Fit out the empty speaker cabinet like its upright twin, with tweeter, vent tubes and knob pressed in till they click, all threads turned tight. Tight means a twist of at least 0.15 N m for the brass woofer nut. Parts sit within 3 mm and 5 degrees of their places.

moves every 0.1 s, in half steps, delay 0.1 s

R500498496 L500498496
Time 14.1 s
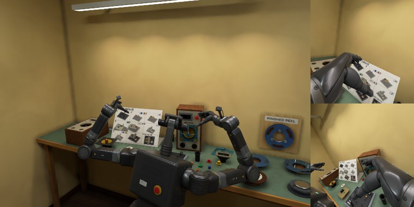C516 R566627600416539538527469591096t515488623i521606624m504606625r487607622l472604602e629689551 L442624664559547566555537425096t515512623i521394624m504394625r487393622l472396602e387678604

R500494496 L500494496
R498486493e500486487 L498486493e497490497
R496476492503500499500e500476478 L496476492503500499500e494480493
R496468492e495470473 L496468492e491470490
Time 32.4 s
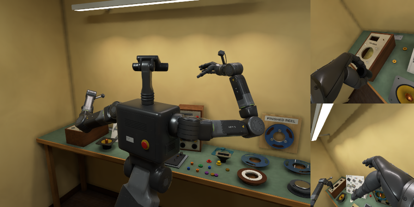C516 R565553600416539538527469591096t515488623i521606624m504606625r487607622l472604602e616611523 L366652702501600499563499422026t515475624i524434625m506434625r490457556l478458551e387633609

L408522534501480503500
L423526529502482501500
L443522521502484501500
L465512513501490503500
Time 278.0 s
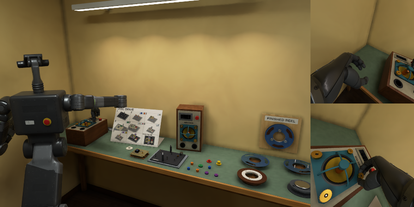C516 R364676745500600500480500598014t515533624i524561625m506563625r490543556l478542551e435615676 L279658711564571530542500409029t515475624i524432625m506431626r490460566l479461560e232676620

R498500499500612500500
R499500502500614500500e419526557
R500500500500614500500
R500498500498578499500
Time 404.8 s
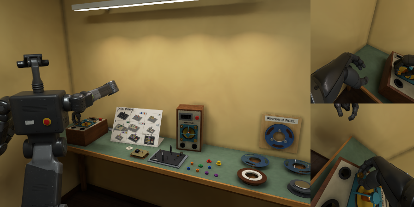C516 R331675730500600500416500555014t514534624i524562625m505563625r490541557l478541551e417593691 L279659711564571530542500409029t515475624i524432625m506431626r490460566l479461560e231676620

R498498499499568502500r499501499
R498498499500578500500
R498498499500592500500e462534522
R498498499500602500500
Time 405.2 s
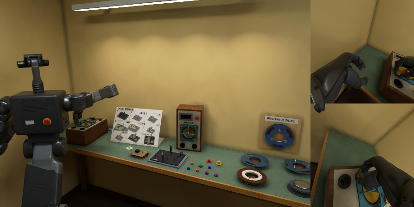C516 R331675730500600500455500589014t514534624i524562625m506563625r490542556l478542551e416599692 L279658711564571530542500409029t515475624i524432625m506431626r490460566l479461560e231676620

R498498499500606500500e425526534
R500498500500608500500e413522534
R500498500500606500500
R500498500500588500500t504513496r500501499
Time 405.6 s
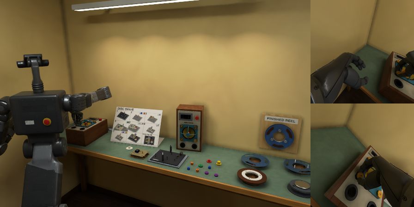C516 R330675730499600500529500596014t514534624i524562625m506563625r490542556l478542551e402604698 L279658711564571530542500409029t515475624i524432625m506431626r490460566l479461560e231676620

R501498498500548500500
hold
hold
hold
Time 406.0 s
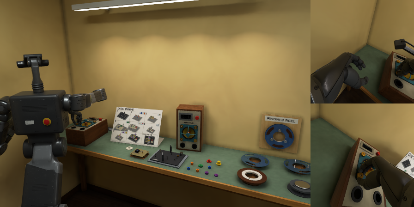C516 R330675730500600500556500583014t515533624i524562625m506563625r490543556l478542551e393608701 L279658711564571530542500409029t515475624i524432625m506431626r490460566l479461560e231676620

R503494499t501508498i499496499m500496499
R502492501500498500500t500501500i500499500m500499500
R501492498500484500500t500499500i500501500m500501500e509484499
R501492498500466500500t500499500i500502500m500502500
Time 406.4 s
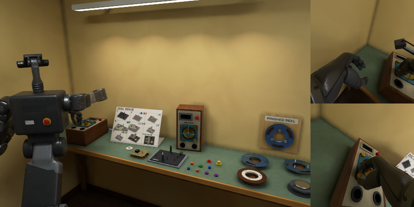C516 R330675730500600500555500584016t515532625i524563625m506564625r490543556l478542551e393608701 L279658711564571530542500409029t515475624i524432625m506431626r490460566l479461560e231676620

R503494499500438500500t500499499m500502499
R503496499500414500500t500498500i500503500m500503500e572480478
R505498498500400500500t500494500i500503500m500503500r500499502l500499501
R505498498500398500500i500503500r500498506l501498505e576478467
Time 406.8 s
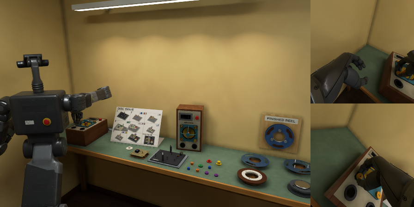C516 R330674730500600500509500600021t515530624i524565625m507567625r490543556l478542551e402604698 L279658711564571530542500409029t515475624i524432625m506431626r490460566l479461560e231676620

R503500497500398500500r500499504l500499504
R503498499502400501500r500498504l500499503e553468473
R503500499499414502500r500499505l500500502e528458483 Le500506506
R500496500499432502500
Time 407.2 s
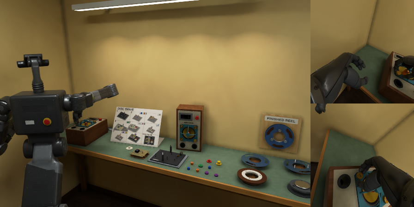C516 R331675730501600500440501580028t515525624i524568625m507568625r490540561l478540555e416598692 L279659711564571530542500409029t515475624i524432625m506431626r490460566l479461560e231676620

R500496500501442503500r500501503l501500502e494456498
R502500501502446501500r500500502e491468501
R500496504502448501500r500500501l500500502e499508502
R499496502500450500500r500500501l500500502e513548499 Le501498496
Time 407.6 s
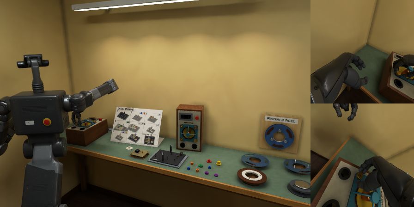C516 R331674730500600500412500548028t515525624i524568625m507568625r490540565l479540557e416590691 L279658711564571530542500409029t515475624i524432625m506431626r490460566l479461560e231676620

R503500499500450500500e517572496
R501502496500444500500e510584495
R500496500500432500500l501499501e488588504
R500498500501418498500
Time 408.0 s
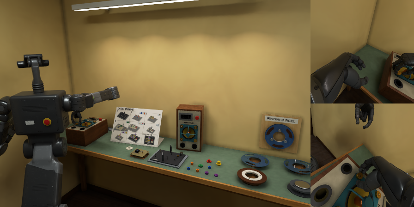C516 R331674731500600500400500504028t515525624i524568625m507568625r490540566l478539559e418607691 L279658711564571530542500409029t515475624i524432625m506431626r490460566l479461560e231676620

R500502500501408498500
R497498501502402501500
R498500499500398500500
R499500497501406498500t500503500i500497500m500498500
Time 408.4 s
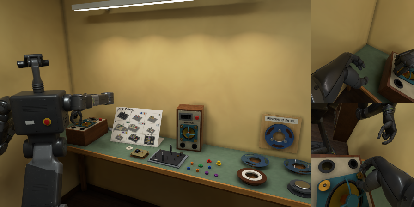C516 R331674731499600500416499446028t515525624i524568625m507568625r490540566l479539560e408614695 L279658711564571530542500409029t515475624i524432625m506431626r490460566l479461560e231676620

R501500498501440498500t500505500i500495500m500495500
R501502498501474498500t500505500
Rt500505500i500495500m500495500
R503502497t500504500i499500500m500495500
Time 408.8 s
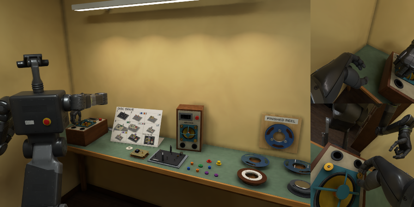C516 R330675731500600499441499420019t515530624i524564625m506564625r490540566l479539560e395615699 L279658711564571530542500409029t515475624i524432625m506431626r490460566l479461560e231676620

R503502499500504500500t500502500i499499500m499500500
R503502499500512500500t501505498i499497499m500498499r500500499l500500499e511494498
R503502499502546501500t501511496i499493498m500495497r500500497l500500497
R503500499503582499500t501512496i499493498m500494497l501500497
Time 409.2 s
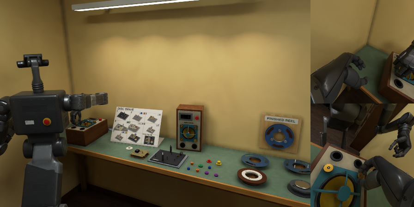C516 R330675731500600500435500424016t515532624i524563625m506563625r490540566l479539559e396615699 L279658711564571530542500409029t515475624i524432625m506431626r490460566l479461560e231676620

R505498498500602500500t501510497m500495498r500500497e594492465
R503496497499604502500t501510497i499493498r500500497l501501497
R503496499501594503500t502512497i499492498m500494498e569470468
R501496498501584503500m500493497r500500497e546436481
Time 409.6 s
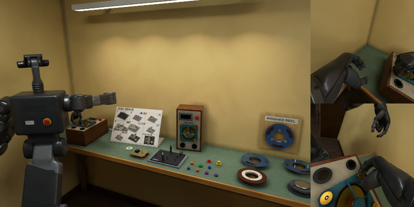C516 R331675731501600499401501485015t514533624i524562625m506563625r490540562l479539556e413613693 L279658711564571530542500409029t515475624i524432625m506431626r490460566l479461560e231676620

R501496498502576501500t503512496i498492497r500500497l500500498e519416494
R501496498500566500500l500500498
R501496498500558500500r500501497l500500498
R501496498499554502500t502510497i499493498m499494498l500501498
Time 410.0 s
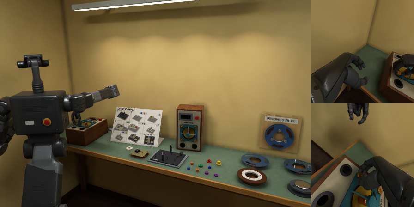C516 R331676730501600500407501537014t515533624i524562625m507563625r490540559l479540553e418600691 L279658711564571530542500409029t515475624i524432625m506431626r490460566l479461560e231676620

R501496496500556500500t502511497i499492498
R501496496500562500500t502507498i499494498m500495498r500501499
R499498497500566500500t502508498l500501499
R499498497500576500500t502510497i498492497m500493497r499501499e481528512
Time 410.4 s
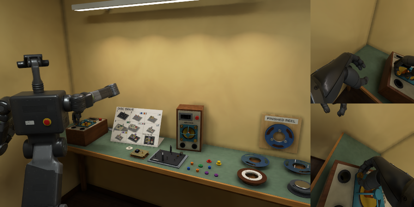C516 R331676730500600500430500572014t515533624i524563625m506563625r490541557l479541551e418598691 L279658711564571530542500409029t515475624i524432625m506431626r490460566l479461560e231676620

R499498497500590500500t502512496i498491497r499501499
R499498497500600500500r499502499e442528530
R499496497500606500500
R500496500500606500500e417522533
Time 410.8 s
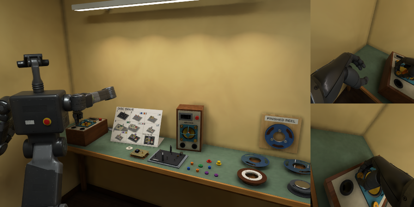C516 R331676730499600500489500599014t515533624i524562625m506562625r490543556l478542551e411604694 L279659711564571530542500409029t515475624i524432625m506431626r490460566l479461560e231676620

R500498500500606500500
R501496498501592498500t502511497i499493498m500495498
R501496498499552497500t503513496e451512512
Rt503512496
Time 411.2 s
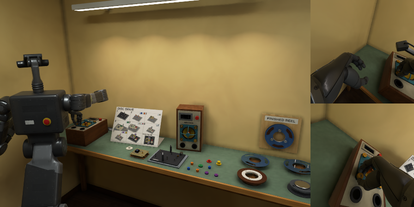C516 R330675730500600500554500584014t514533624i524562625m506562625r490543556l478542551e395610700 L279659711564571530542500409029t515475624i524432625m506431626r490460566l479461560e231676620

Rt503508498i498495499m500496499
hold
R501496498t501505499i499497499m500498499
R501494498t499501500i500499500m500500499
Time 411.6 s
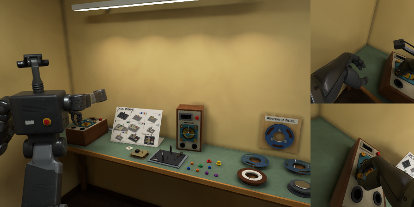C516 R330675730500600500556500583015t515532624i524562625m506562625r490543556l478542551e393610700 L279658711564571530542500409029t515475624i524432625m506431626r490460566l479461560e231676620

R501492498500494500500t499500500i501500500m500501500
R501492496500480500500t500499500i501501500m500501500
R501494496500458500500t500498499i500502499m500502500
R503496499500430500500t500497499i500503499m500503499e561478484
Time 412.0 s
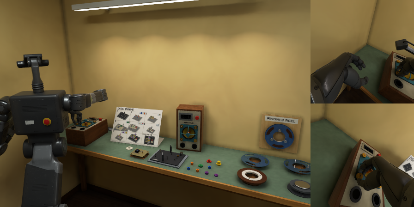C516 R330674730500600500548500588018t515531624i525563626m506564625r490543556l478542551e394609700 L279658711564571530542500409029t515475624i524432625m506431626r490460566l479461560e231676620

R503496499500408500500t500497500i500503500m500504500
R503498497500400500500t500497500i500503500m500503500r500499502l500499501e587474468
R503498497500400500500t500497501r500498504l500499504
R503498497500398500500i499502500r501497505l501498506e566472467
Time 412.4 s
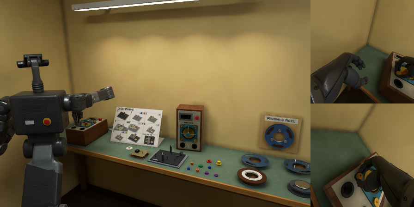C516 R330674730501600500484501599025t515527624i525567625m506568625r490542557l478541551e408604696 L279658711564571530542500409029t515475624i524432625m506431626r490460566l479461560e231676620

R503498499499404502500r500499506
R502498501501418503500r500500504l500500502e525458484 Le501500498
R502500501501434503500r500501503l500500502
R502498501499442502500r500500502
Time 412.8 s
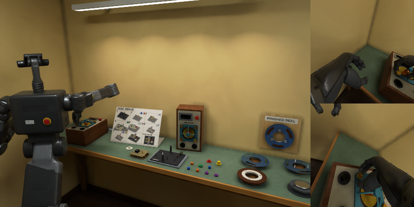C516 R331674730501600500428500569027t514526624i524568625m506568625r490541563l478540556e418598691 L279659711564571530542500409029t515475624i524432625m506431626r490460566l479461560e231675619

R501498503500444500500m500501501r500500502l501499503
R500498504502446501500l501500502e500510500
R500498500500448500500r500499501e510552497 Le499502504
R501500496500446500500e510580497
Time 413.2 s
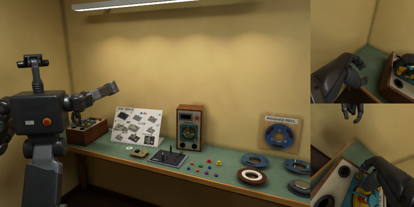C516 R331675731500600500407500536028t514526624i524568625m506569626r490541565l479539559e417594691 L279659711564571530542500409029t515475624i524432625m506431626r490460566l479461560e231676620

R500496500500434500500e496586500
R501504498501422498500
R500498500501412498500
R499496502500404500500
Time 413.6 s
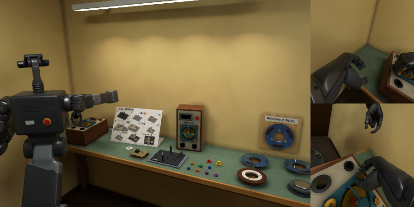C516 R331674731500600500401500486028t514526624i524568625m506569626r490540566l479539560e416610691 L279658711564571530542500409029t515475624i524432625m506431626r490460566l479461560e231676620

R498500499500400500500
R499500497501400498500t501501500m500499500
R499500497501424498500t501505500i500495501m500494500
R499502497501464498500i500491501e462494511
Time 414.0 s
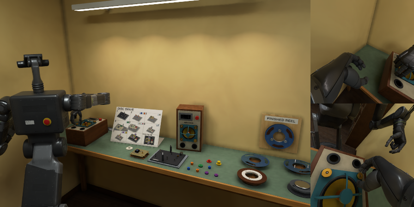C516 R331674731500600499433499426027t515526624i524568625m506568626r490540566l479539560e400615698 L279658711564571530542500409029t515475624i524432625m506431626r490460566l479461560e231676620

R503502499t500505500i500495500m500494500
R504502500t500504500i500495499m500495499
Rt500504500i500498499m500499500
R503502499500504500500t500503499i499494499m500497499
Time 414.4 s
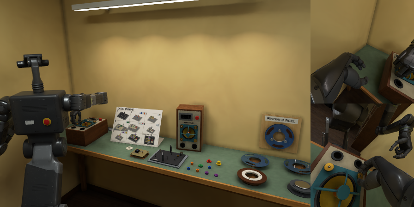C516 R331675731500600500440500420017t515531625i524562626m506563626r490540566l479539560e395614699 L279658711564571530542500409029t515475624i524432625m506431626r490460566l479461560e231676620

R503500499500530500500t501509497i499492498m500494498r500501498l500500498
R503500499502570501500t501515495i498490497m500491496r500500497
R504500500502596501500t502515495l501500497e591494468
R504500500501606503500r500500497
